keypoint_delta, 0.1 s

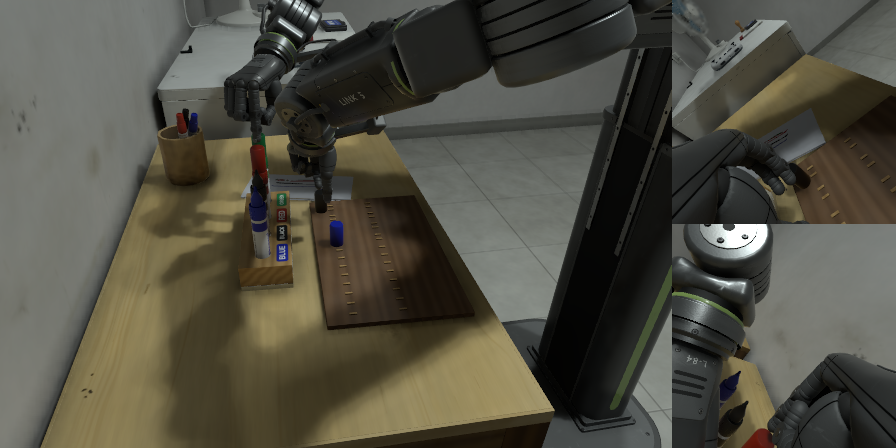R -117 269 660, -9 92 -37, -45 -37 -81, 0, tips 18 37 67, 15 40 105, 5 36 63, -8 34 56, -19 32 50. L -22 361 670, 7 100 3, 17 1 -99, 30, tips 13 -17 105, 20 -60 105, 5 -61 105, -8 -34 55, -18 -32 50. Base. Camera 1195, -1 54 84, 100 1 0

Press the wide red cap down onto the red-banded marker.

R499500501500499500500499500t500500500i500499500m500500500r500500500l500500500 L500500500500500495499500504t500500500i500500500m500500500r500500500l500500500
